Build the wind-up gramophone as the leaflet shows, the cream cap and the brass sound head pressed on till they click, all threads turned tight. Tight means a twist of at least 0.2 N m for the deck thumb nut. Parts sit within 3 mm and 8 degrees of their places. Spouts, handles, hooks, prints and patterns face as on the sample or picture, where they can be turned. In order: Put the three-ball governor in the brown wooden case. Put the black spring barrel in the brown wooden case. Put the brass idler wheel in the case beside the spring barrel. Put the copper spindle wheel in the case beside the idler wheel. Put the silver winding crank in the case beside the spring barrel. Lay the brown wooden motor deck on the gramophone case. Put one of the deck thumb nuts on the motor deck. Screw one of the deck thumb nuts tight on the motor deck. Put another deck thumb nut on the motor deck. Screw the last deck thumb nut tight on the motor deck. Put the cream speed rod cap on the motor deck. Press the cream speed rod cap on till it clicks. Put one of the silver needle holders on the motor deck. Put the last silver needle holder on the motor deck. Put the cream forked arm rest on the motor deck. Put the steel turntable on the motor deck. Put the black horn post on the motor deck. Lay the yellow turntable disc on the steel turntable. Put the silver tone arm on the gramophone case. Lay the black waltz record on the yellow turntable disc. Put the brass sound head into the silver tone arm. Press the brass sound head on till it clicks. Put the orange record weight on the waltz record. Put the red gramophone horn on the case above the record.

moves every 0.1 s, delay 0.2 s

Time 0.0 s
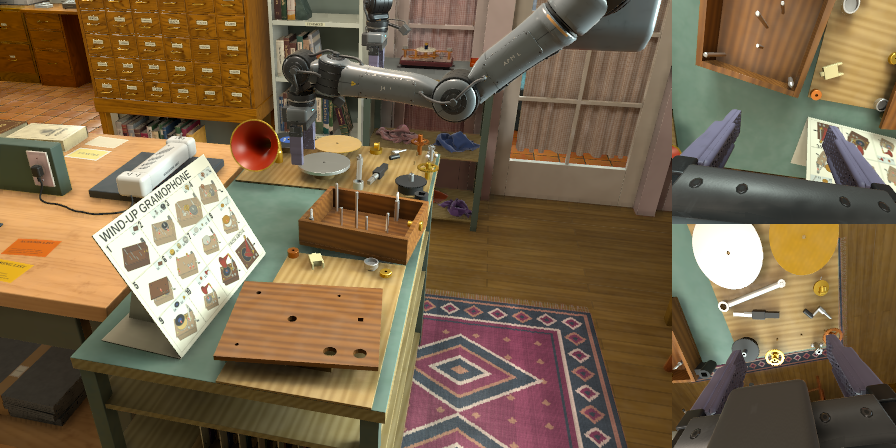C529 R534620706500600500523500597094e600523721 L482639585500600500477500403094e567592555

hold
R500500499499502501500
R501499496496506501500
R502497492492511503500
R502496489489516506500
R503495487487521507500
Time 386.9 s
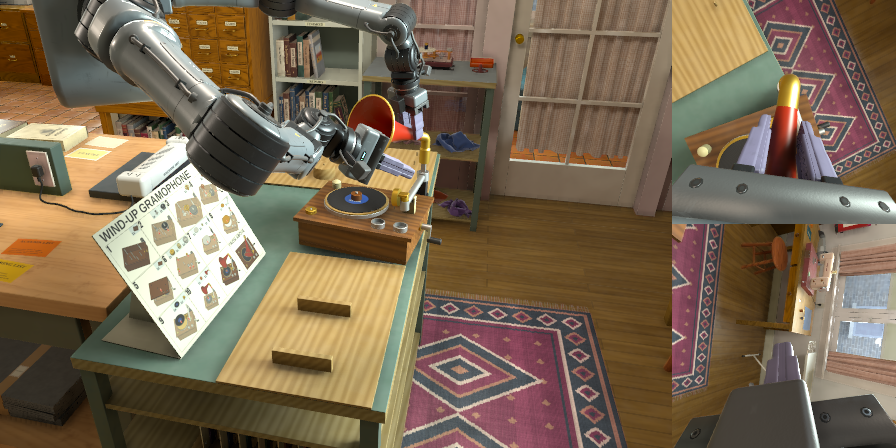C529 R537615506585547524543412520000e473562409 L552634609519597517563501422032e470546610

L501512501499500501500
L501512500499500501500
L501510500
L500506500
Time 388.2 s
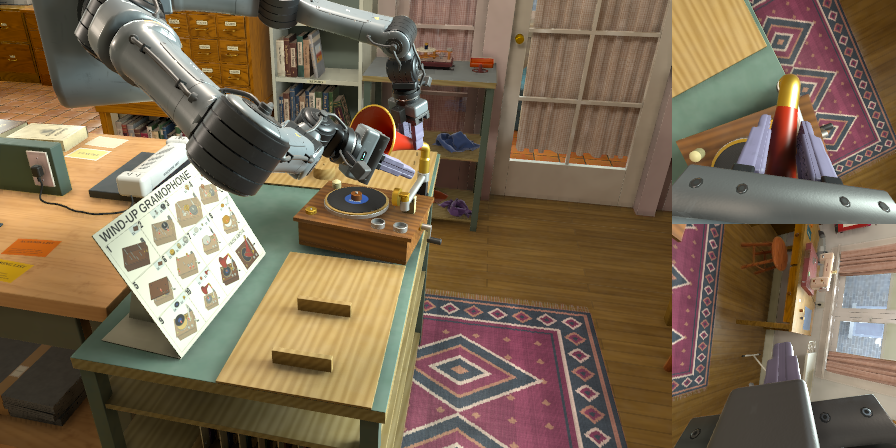C529 R537615506585547524543412520000e473562409 L552641609518597516563501422032e470552605

L500499500
hold
hold
hold
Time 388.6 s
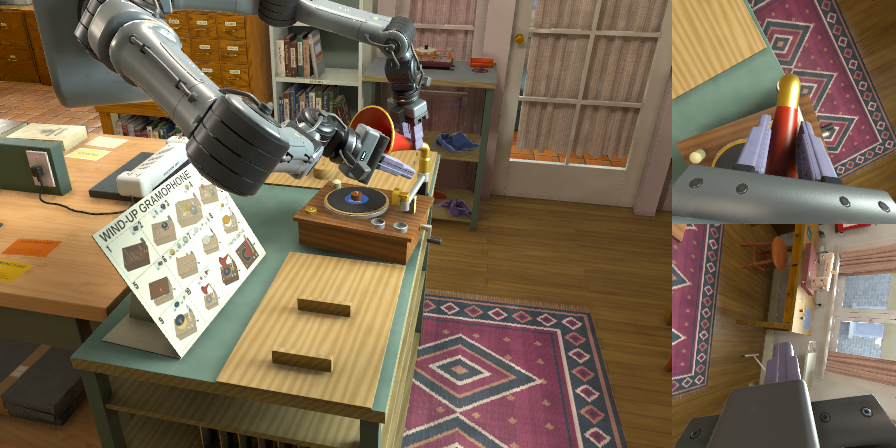C529 R537615506585547524543412520000e473562409 L552641609519597517562501422034e470551607

hold
L499497500
L498492499
L497485498
L496479497
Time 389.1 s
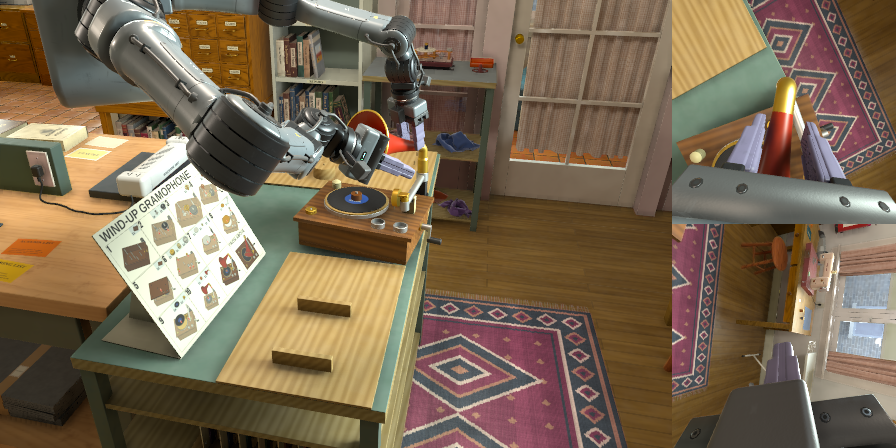C529 R537615506585547524543412520000e473562409 L552640609519597516562501422043e470551608

L496473497
L497468498
L498460498
L499454499e498466503
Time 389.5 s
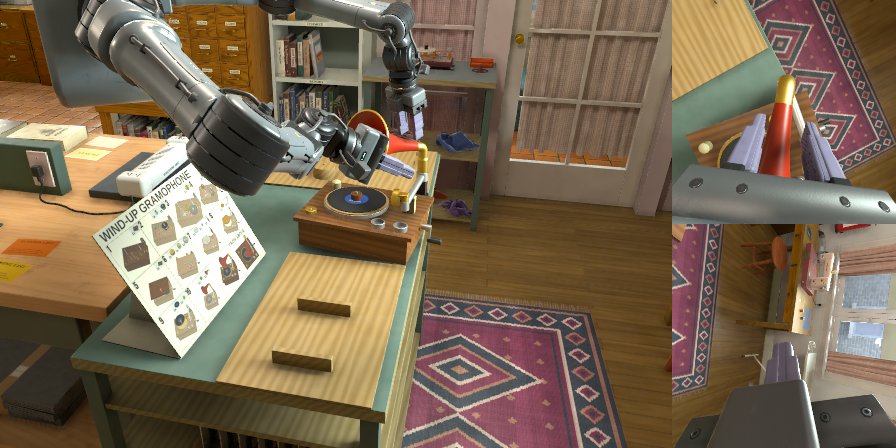C529 R537615506585547524543412520000e473562409 L550632608519597516562501422043e469544613

L500451499e497459499
L500450500e496461496
L500449500e495465494
L500450500e495467491
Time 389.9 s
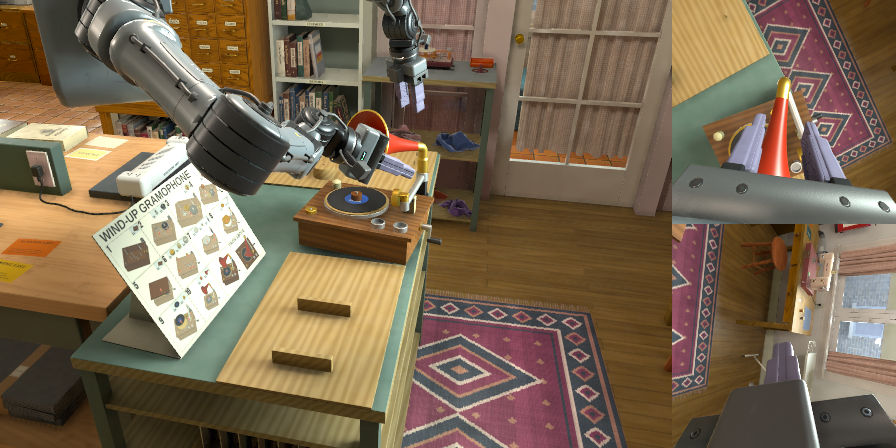C529 R538615506585547524543412520000e473562409 L550612607519597516562501422043e468530616

L500452500e495469488
L500456500e494472487
L500467500e495478488
L500479500
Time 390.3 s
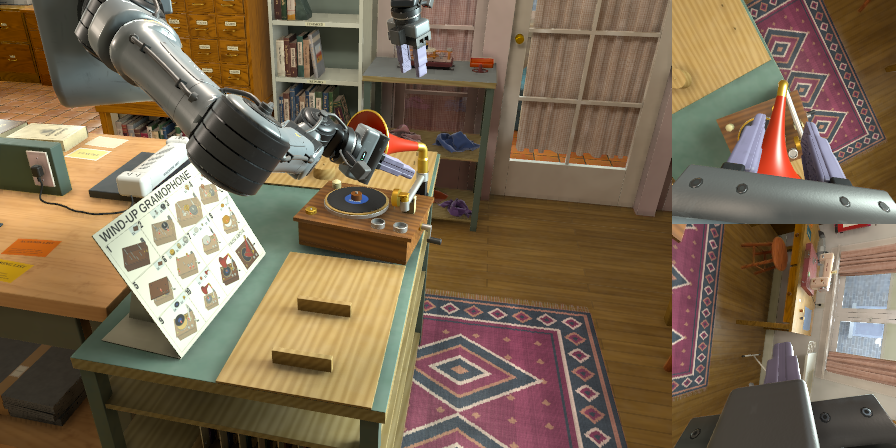C529 R537615506585547524543412520000e473562409 L550590607519597516562501422043e465515612

L500490500
hold
hold
hold
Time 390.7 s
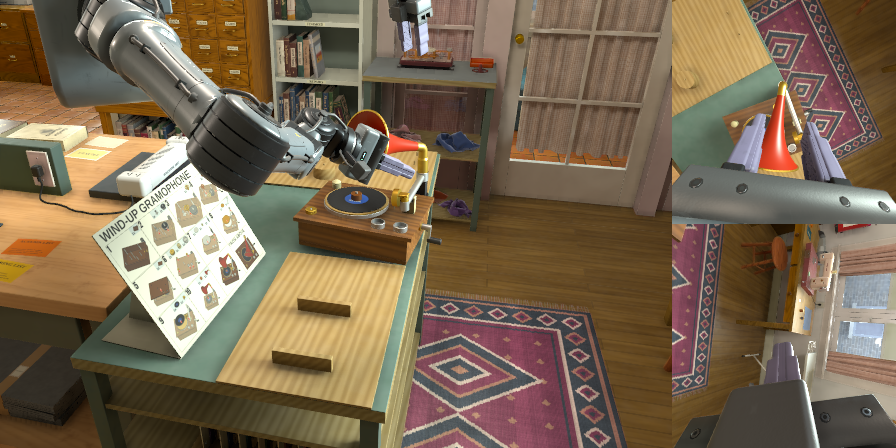C529 R537615506585547524543412520000e473562409 L550580607519597516562501422043e464509609

hold
R500500500500500500540 L500500500500500500540
R500500500500500500540 L500500500500500500540
R500500500500500500540 L500500500500500500540
R500500500500500500540 L500500500500500500540
R500500500500500500540 L500500500500500500540
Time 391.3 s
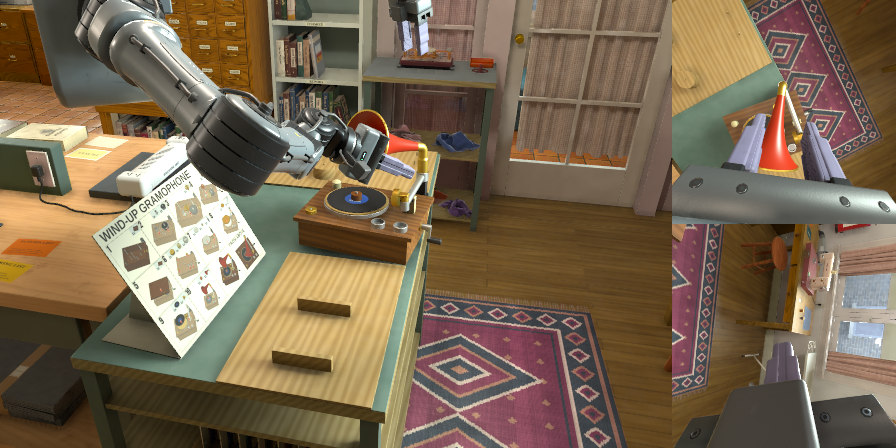C529 R537615506585547524543412520000e473562409 L550580607519597516562501422044e464509609

R500500500500500500540 L500500500500500500529
R500500500500500500540
R500500500500500500540
R500500500500500500532
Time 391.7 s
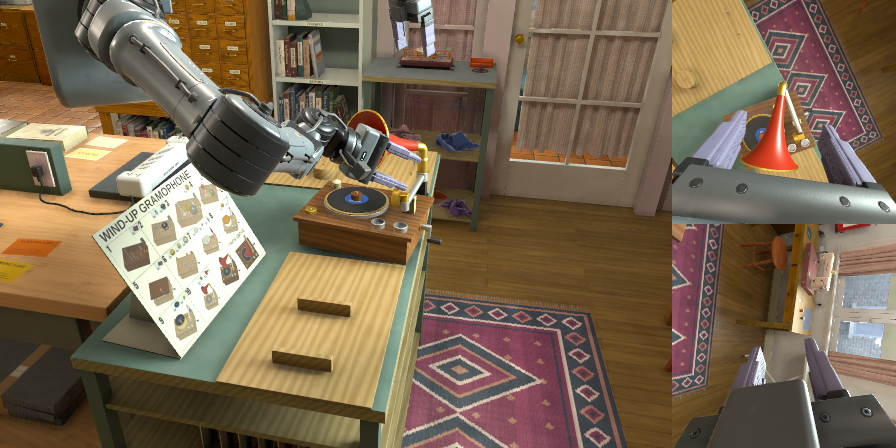C529 R537615506585547524543412520055e473562409 L550580607519597516562501422083e464509609

hold
hold
hold
hold
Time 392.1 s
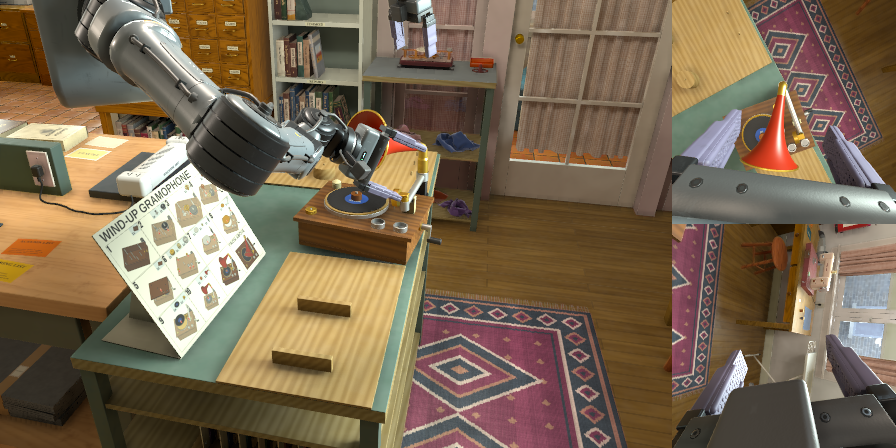C529 R537615506585547524543412520094e473562409 L550580607519597516562501422094e464509609

hold
hold
hold
hold
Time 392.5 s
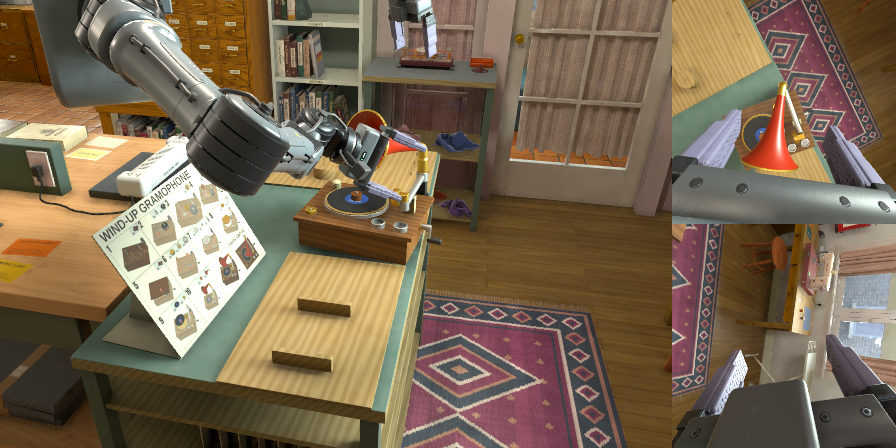C529 R537615506585547524543412520094e473562409 L550580607519597516562501422094e464509609

hold
hold
hold
hold
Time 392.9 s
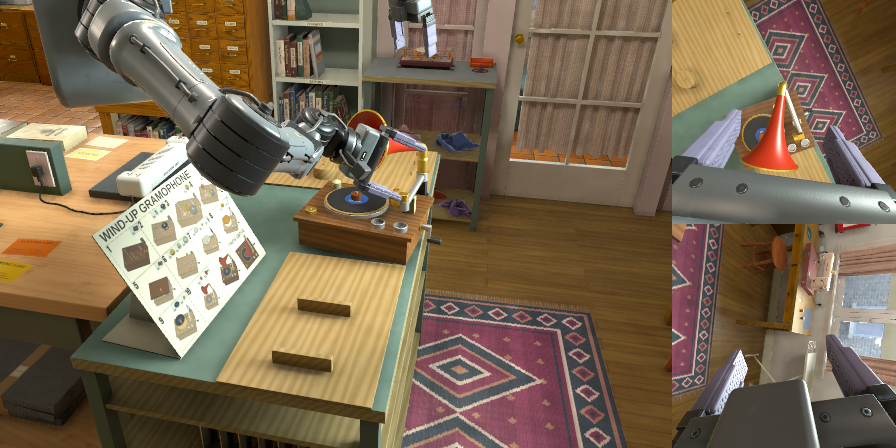C529 R537615506585547524543412520094e473562409 L550580607519597516562501422094e464509609

done
